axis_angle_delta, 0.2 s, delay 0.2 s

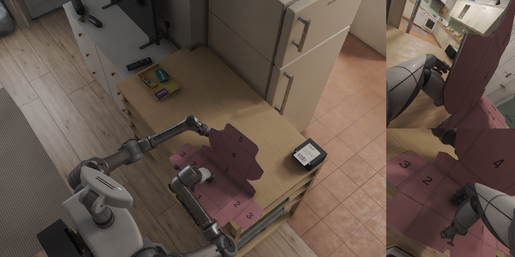R 519 56 847, -18 -2 -98, 98 8 -18, 82, tips 10 1 134, 25 100 136, 7 99 135, -11 102 131. L 737 95 884, -22 -92 -32, -97 24 0, 96, tips 10 0 135, 25 -112 135, 6 -113 135, -11 -113 131. Base. Camera 28 -564 2549, 33 44 -84, 78 -63 -2

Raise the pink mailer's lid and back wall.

right position: -0.4 0.0 -1.3; rotation: -0.05 0.99 0.13 3.6; gripper: 8.4; thumb: 0.0 0.0 0.0; index: 0.0 0.2 0.0; middle: 0.2 0.2 0.3; ring: 0.0 0.0 0.0
left position: -0.3 -0.1 0.1; rotation: 0.73 0.37 -0.57 1.0; gripper: 10.2; thumb: -0.1 0.6 -0.2
base: 0.0 0.0 0.0
